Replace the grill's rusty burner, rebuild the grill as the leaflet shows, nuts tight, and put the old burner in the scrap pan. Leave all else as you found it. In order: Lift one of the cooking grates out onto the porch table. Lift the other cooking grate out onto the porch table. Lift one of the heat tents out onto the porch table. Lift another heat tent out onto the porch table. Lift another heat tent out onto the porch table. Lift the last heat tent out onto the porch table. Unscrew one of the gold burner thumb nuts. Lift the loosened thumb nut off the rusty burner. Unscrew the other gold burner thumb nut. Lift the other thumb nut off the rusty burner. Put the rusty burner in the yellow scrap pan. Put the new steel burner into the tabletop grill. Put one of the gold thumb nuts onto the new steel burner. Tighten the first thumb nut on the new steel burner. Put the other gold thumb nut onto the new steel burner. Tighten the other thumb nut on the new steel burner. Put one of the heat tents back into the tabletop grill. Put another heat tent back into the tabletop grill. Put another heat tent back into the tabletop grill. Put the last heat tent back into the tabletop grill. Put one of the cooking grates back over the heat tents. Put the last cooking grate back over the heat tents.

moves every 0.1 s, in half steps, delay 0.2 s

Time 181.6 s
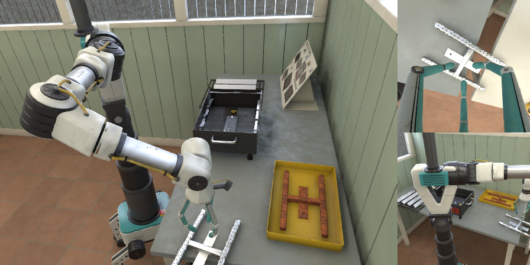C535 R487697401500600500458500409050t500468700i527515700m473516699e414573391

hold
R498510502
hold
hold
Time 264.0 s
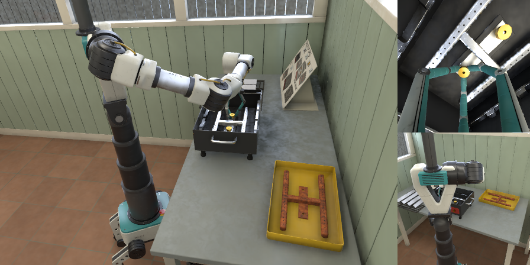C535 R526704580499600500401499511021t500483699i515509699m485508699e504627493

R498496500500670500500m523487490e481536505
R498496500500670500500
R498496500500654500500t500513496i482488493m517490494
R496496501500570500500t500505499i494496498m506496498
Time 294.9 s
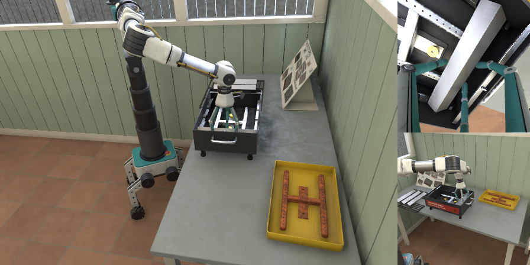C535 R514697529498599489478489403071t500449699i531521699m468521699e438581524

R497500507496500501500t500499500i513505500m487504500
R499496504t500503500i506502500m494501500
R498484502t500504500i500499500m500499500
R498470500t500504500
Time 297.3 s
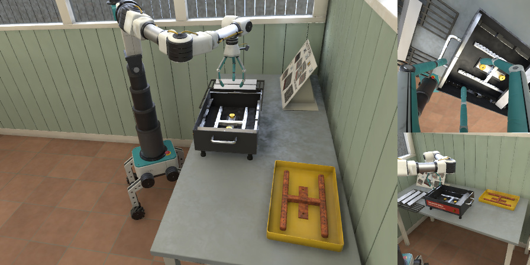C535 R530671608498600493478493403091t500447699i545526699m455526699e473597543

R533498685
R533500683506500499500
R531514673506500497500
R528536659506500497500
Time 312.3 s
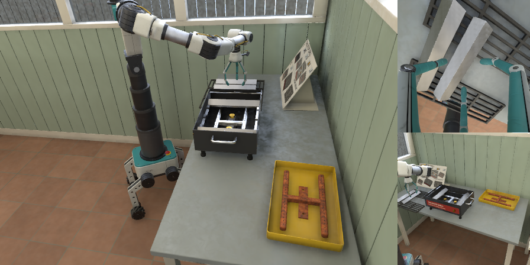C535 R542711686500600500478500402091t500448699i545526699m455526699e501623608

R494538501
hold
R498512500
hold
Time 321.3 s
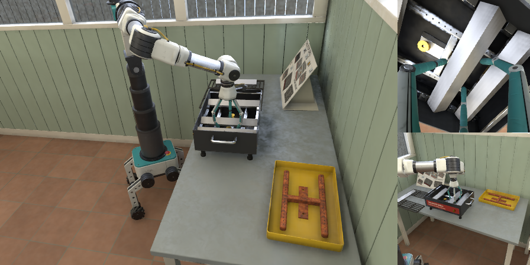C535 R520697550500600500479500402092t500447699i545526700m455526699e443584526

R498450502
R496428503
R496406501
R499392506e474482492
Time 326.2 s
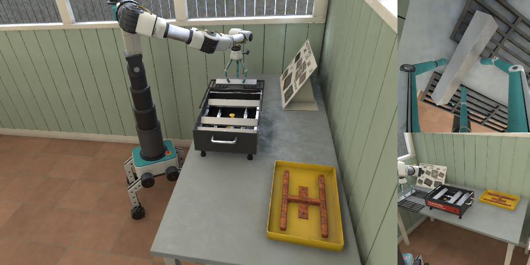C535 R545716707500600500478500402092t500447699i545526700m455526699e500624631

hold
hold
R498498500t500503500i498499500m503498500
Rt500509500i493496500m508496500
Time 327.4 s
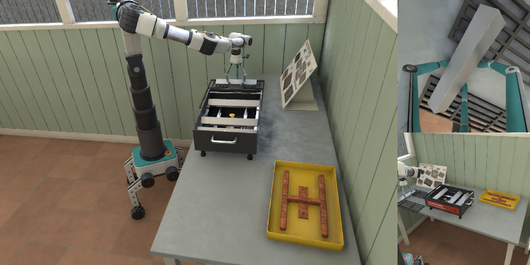C535 R545721707500600500478500402069t500454699i532522699m469522699e499626633

Rt500521497i491484497m510484497
Ri492483497m509483497
hold
Ri492483497m508483497
Ri493483497m507482497
hold
Ri494484498m506482497
R498494500
R498482500i495484498m505482497
R498462500
R498430502
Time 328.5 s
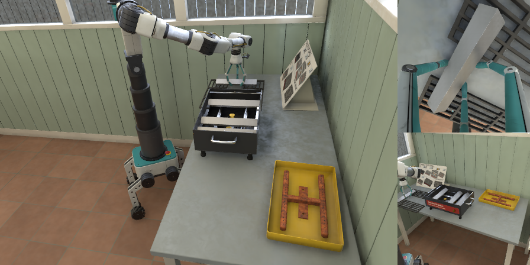C535 R545721707500600500478500402067t500453699i531520699m470520698e499626633

R498400502i496483498
R496366501
R496340499
R497322492
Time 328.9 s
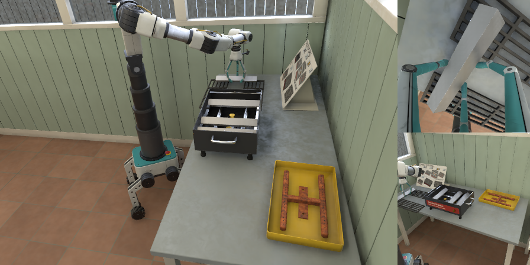C535 R545714707501600500478500402067t500452699i531519699m470519698e501623630

R494320479
R489340451
R483370418
R480412378
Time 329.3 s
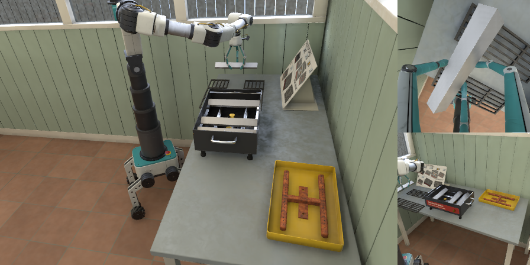C535 R545689706501600501478501402067t500452699i531519699m470519698e506612625

R475446348e488494350
R471474326e473504334
R468488319
R469492317
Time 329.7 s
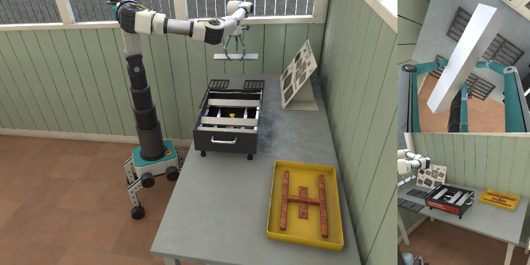C535 R543672690501600501478501402067t500452699i531519699m470519698e507605608

R469496317
R469496317
R467498317
R467496317
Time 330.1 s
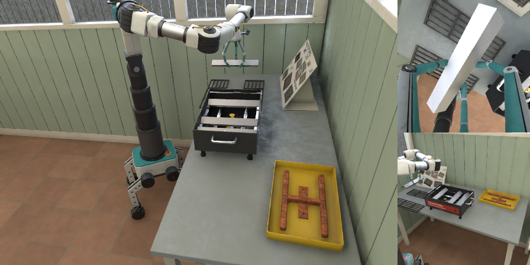C535 R539671662501600501478501402067t500452699i531519699m470519698e500606581

R467496317
R470494318
R469496317
R469494317
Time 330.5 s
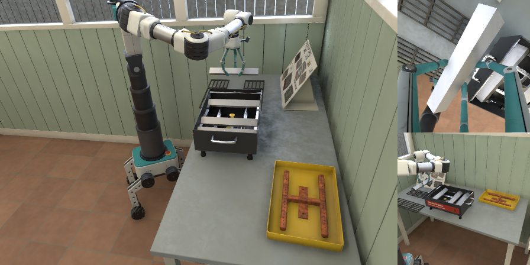C535 R535671637501600501478501402067t500452699i531519699m470519698e487602558

R469496317
R468496319
R468502323
R472514341
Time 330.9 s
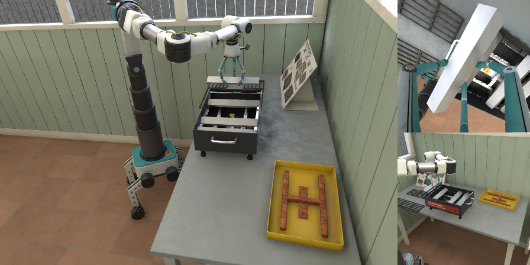C535 R530671604501600501478501402067t500452699i531519699m470519698e469596540

R476526366
R484542409
R491548449
R494538479
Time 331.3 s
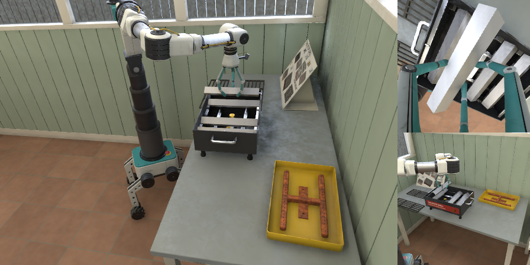C535 R526673579500600501478501402067t500452699i531519699m470519698e453588530

hold
hold
hold
hold
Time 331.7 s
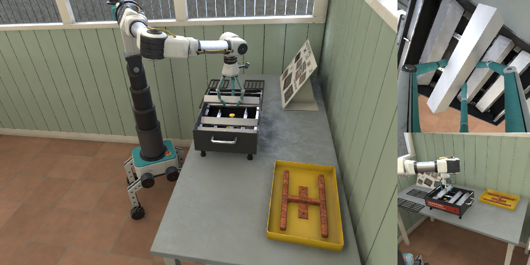C535 R526680572500600500478500402067t500452699i531519699m470519698e450587528

hold
R498514502500498500500
R497532505
R497554505
R499568504
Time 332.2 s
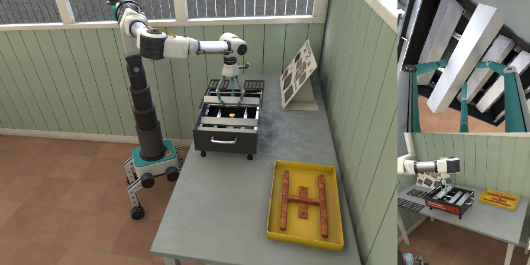C535 R525681572500600500478500402067t500452699i531519699m470519698e450587528

R498564502
R498554502
R496540501
R496530503
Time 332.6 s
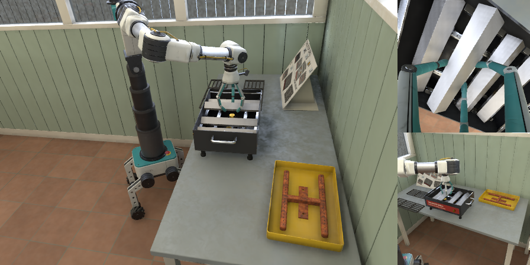C535 R526690572500600500479500402067t500452699i531519699m470519698e452590529

R496518503
hold
hold
hold
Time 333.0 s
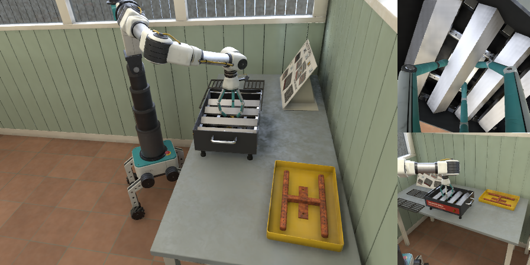C535 R526697572500600500479500402067t500452699i531519699m470519698e453592530

Rt500518498i495491498m505491499
Rt500506500i499496500m501496500
R498498500t500499500i501500500m499500500
Rt500499500
Rt500499500i502500500m498500500
Rt500498500i503501500m497501500
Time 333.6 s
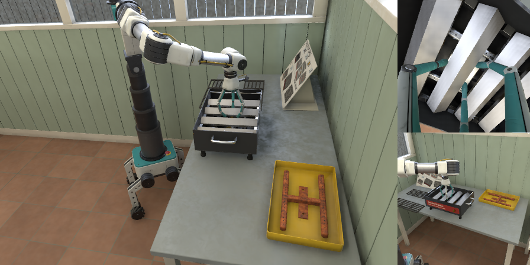C535 R526697572500600500479500402070t500450699i531520699m469520699e453592530

Rt500495500i508503500m492503500
Rt500492500i514506500m487506500
Rt500496500i510505500
Rt500501500m494503500
Rt500504500m498500501
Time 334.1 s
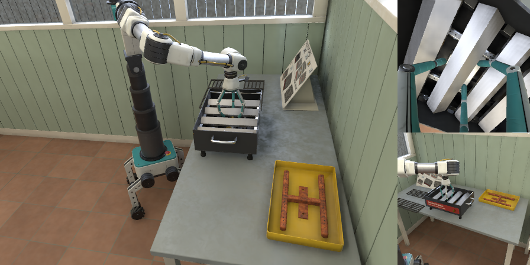C535 R526697572500600500479500402086t500444699i540524699m461524699e453592530

Rt500504500
hold
hold
hold
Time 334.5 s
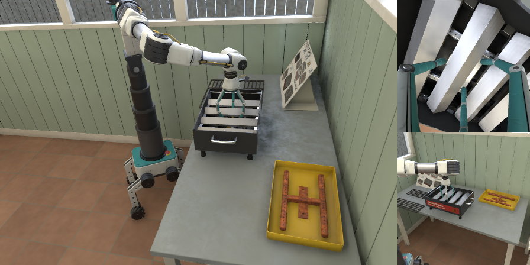C535 R526697572500600500479500402092t500447699i545526699m455526700e453592530

hold
R496496503
R496486503
R496472503
R498450502
R498428502t500498500i503501500m498502500
R502404510500502500500t500492500i508504500m493504500
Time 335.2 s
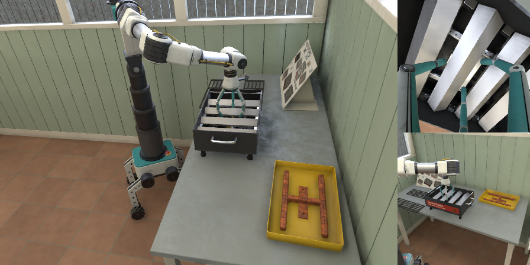C535 R525696572500600500479500402092t500447699i545526699m455526700e453591530

R506388521500506500500t500487500i512506500m488507500
R517390552500514500500t500484500i514508500m486508500
R531408584500526500500t500484500i514508500m485508500
R546438622500542500500t500484500i514508500m486508500e583536544
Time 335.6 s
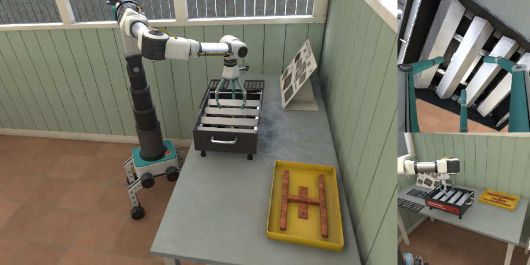C535 R526681574501600500477500403115t500436699i555532699m445532700e451589529

R558464644500556500500t500484500i514508500m486508499e609546566
R565482659500566500500t500484500i514509500m486508499e620548580
R566490665500572500500t500488500i511507500m489507500e622550594
R566494667500576500500e620542605
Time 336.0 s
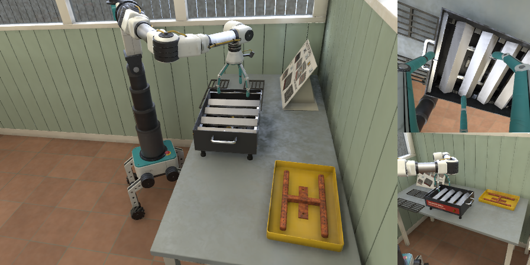C535 R534672591501600501457501410160t500413699i575543699m426543699e461593534

R565496669500578500500e616542617
R567496669500578500500e610534625
R567496669500578500500
R567496669500578498500
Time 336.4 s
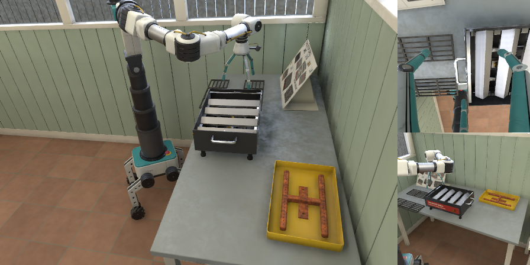C535 R544671616500600500425500434175t500404699i583548699m417548700e480600550

R565496669498578498500
R565500669498578498500
R564506665500578498500
R557530650500572498500
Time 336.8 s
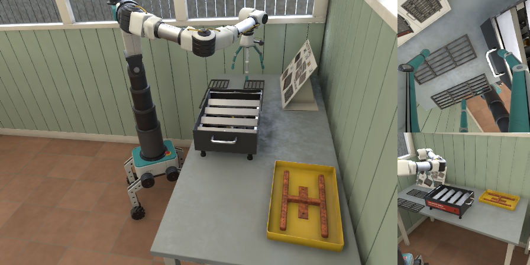C535 R555671642500600500405500470175t500404699i583548699m417548700e496604572

R549556627500564498500
R533596592500552498500
R521630559500540498500
R510646531
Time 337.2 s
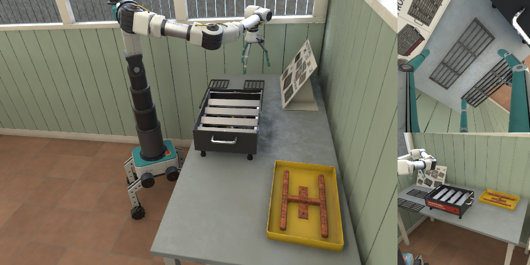C535 R564676665499600500400499508175t500404699i583548699m417548700e505606596

R502644514501514496500
R499620504
R496594501
R496558501
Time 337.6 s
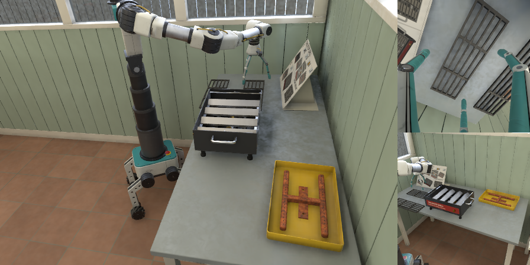C535 R567698671499600499402499522175t500404699i583548699m417548700e504614607

hold
hold
R496500501500500500500
hold
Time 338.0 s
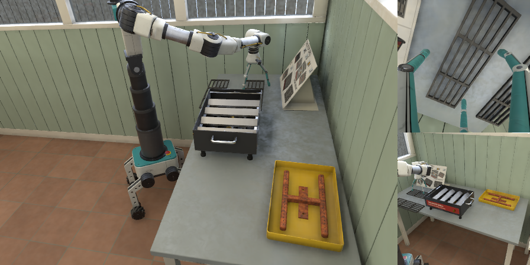C535 R567708671500600500403500523175t500404699i583548699m417548700e503620609

hold
R496512501
R494528501
R494550501
R494560501
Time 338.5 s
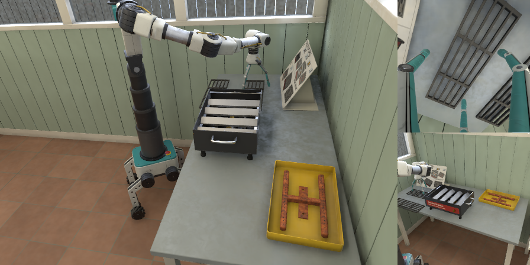C535 R566709670500600500403500523175t500404699i583548699m417548700e503620609

R496560501
R496548501
R496536501
R496528501
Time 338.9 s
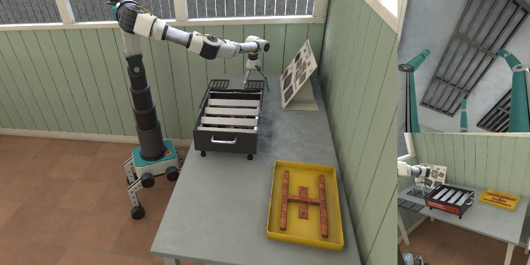C535 R566718670500600500403500523175t500404699i583548699m417548700e502623612

R498518500
hold
hold
Rt500503500i498498500m502498500
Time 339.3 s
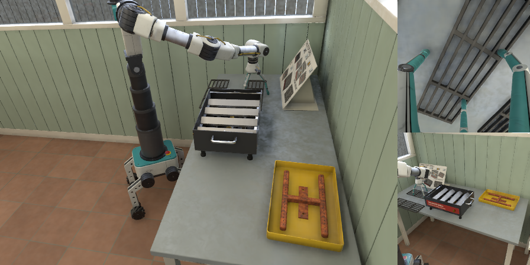C535 R566723670500600500403500523175t500404699i583548699m417548700e501625614

Rt500505500i496497500m504497500
Rt500505500i496497500
Rt500505500i499500500m504498500
Rt500505500m501500500
Rt500505500
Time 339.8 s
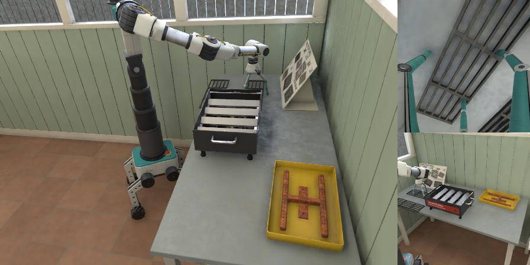C535 R566723670500600500403500523172t500409699i581546699m420546699e501626614

Rt500505500
Rt500505500
Rt500505500
Rt500505500
Rt500505500
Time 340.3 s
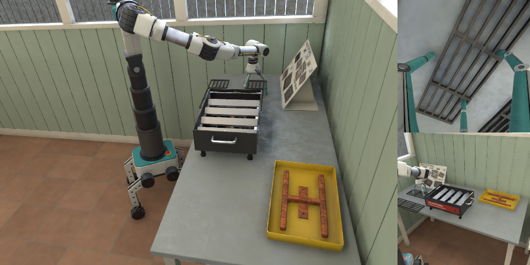C535 R566723670500600500403500523167t500417699i581547699m419546699e501626614

Rt500505500
Rt500505500
Rt500506500
Rt500506500
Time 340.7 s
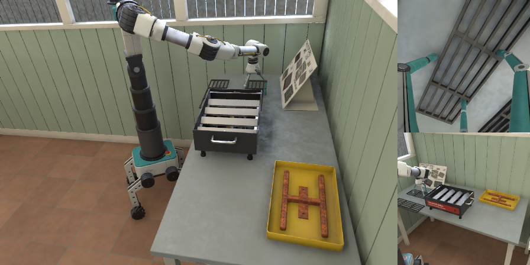C535 R566723670500600500403500523162t500424699i581547699m419546699e501626614

Rt500506500
Rt500509501i488493504m512493504
Rt500527500i463478506m537478506
Rt500544497i440466504m560465503
Rt500550495i433463501m567462500
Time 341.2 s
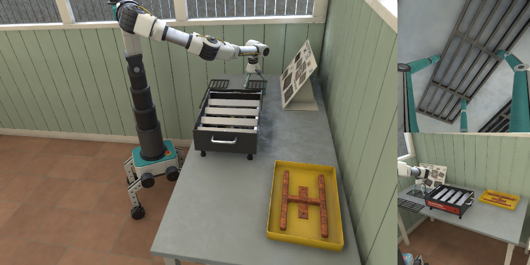C535 R566723670500600500403500523157t500430699i580546699m420546699e501626614

hold
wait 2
R494486501
R494470501
R494446503
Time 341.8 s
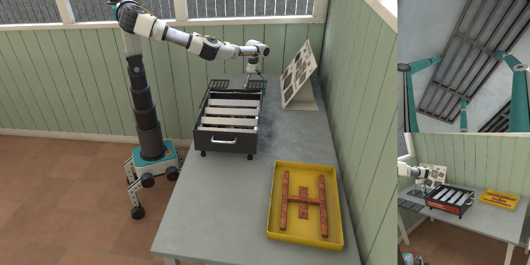C535 R566723670500600500403500522152t500432699i578545700m422545700e501625614

R498414502
R498378502
R496348503
R496326501i434464501
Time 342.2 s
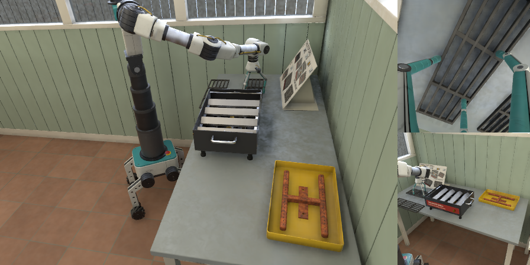C535 R566719670500600500403500523152t500433699i578545700m422545700e501624611

R496314499
R490322488
R479338475
R465372449i434464501m566463501
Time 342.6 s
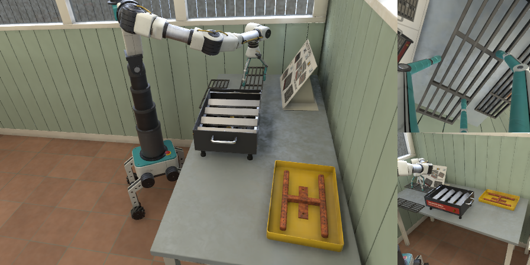C535 R566696670501600500403501523152t500433699i578546700m422545700e504614605

R450404424
R434440392
R420466368
R411482351
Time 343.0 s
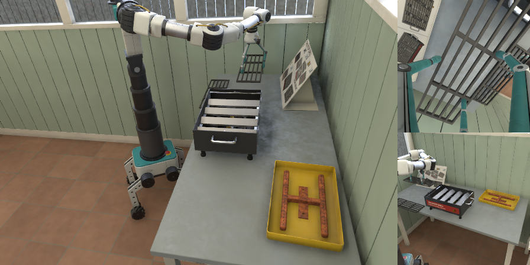C535 R562675664501600500403501523152t500433699i578546700m422545700e505606595

R404488347
R403490345
R401490345
R401490345i434464501m567464501
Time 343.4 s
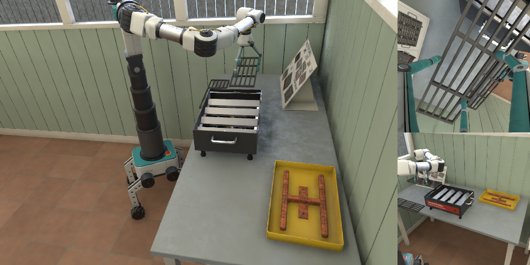C535 R551672643501600500403501523152t500434699i578546700m422545700e496605572

R401488345
R401488343
R403488343
R403490343
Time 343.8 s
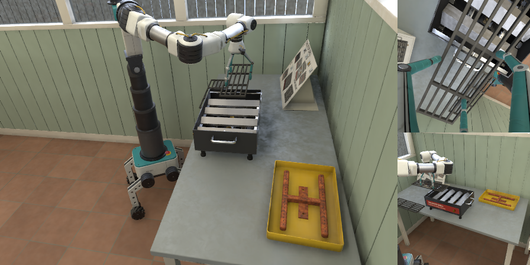C535 R536672618501600500403501523152t500434699i578546700m422546700e479602549

R403490345500498500500
R406490350i434465501
R410492358
R421500378
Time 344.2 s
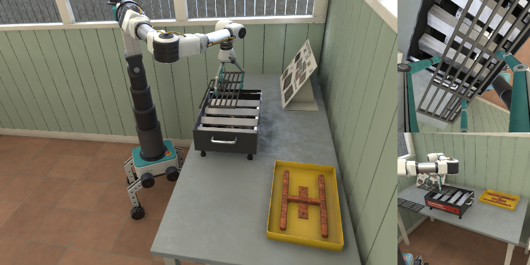C535 R522672594501600500403501522152t500434699i578546700m422546700e457591532

R436512402
R458524434
R475532462t500546496i434466501m566464501
R487524484
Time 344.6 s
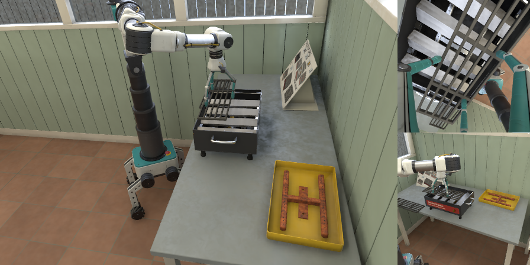C535 R509674573501600501402501521152t500434699i578546700m422546700e437578524

hold
hold
hold
hold
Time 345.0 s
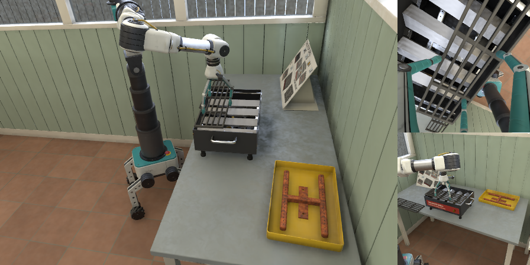C535 R507679568501600501402501522152t500434699i578546700m422546700e434576524

hold
R498492502500500502500
R501496504498500502500i434467501
R501500504
R501502504498500502500
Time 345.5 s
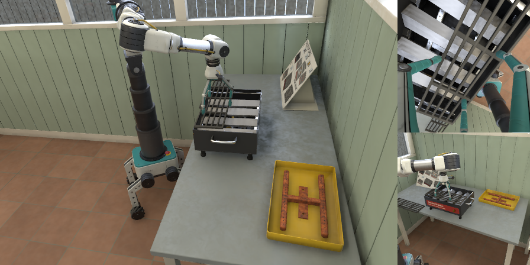C535 R507680568500600500402500522152t500434699i578546700m422546700e434576524

R498502502
R496502503
R496502503m567465501
R496502503
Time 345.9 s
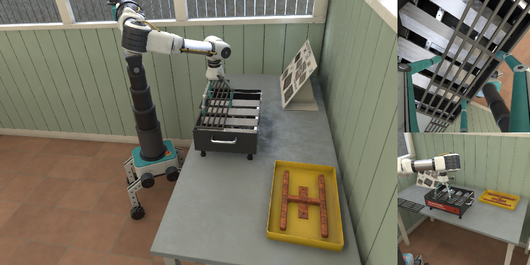C535 R507681568499600500402499522152t500434699i578547700m422546700e436578524

R496504503
R496504503
R496504503
R496502503
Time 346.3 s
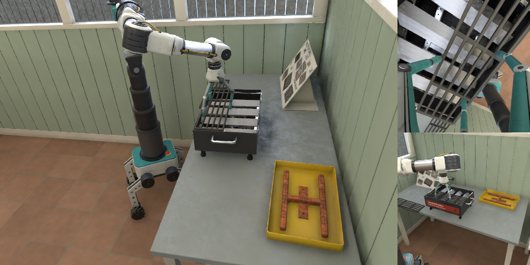C535 R507683568499600500402499522152t500434699i578547700m422546700e437578524

R496500503
Ri434467501m567466501
hold
hold
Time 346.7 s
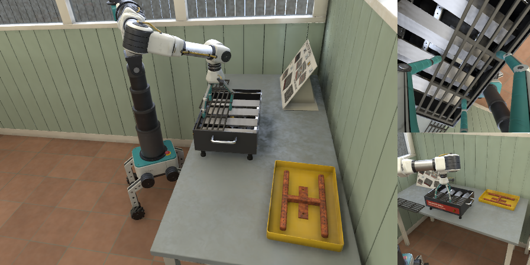C535 R507685568499600500402499522152t500434699i578547700m422546700e437578524

R496500503t500523500i467484506m534483506
Rt500499500i500500501m500499500
Ri501500500m499500500
Rt500499500i501500500m499500500
Rt500499500i500501500m499501501
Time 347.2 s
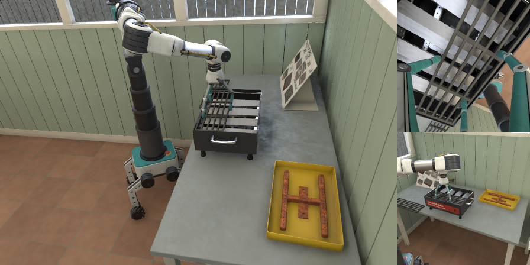C535 R507685568500600500402500522156t500433699i580548700m420548699e437578524

Rt500498500i501501500m499501500
Rt500488500i502501500m498500500
Rt500478500i502500500
Rt500480501
Rt500486500
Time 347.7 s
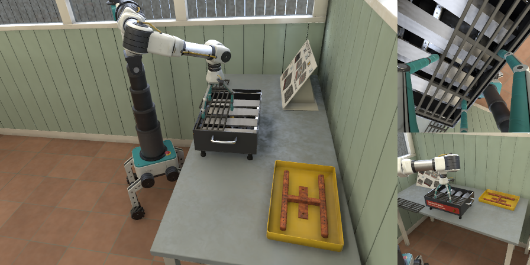C535 R507685568499600500402499522167t500422699i583549699m418549699e438579524

Ri500499500
Rt500498500
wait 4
R498492500
R498480500
R498462502
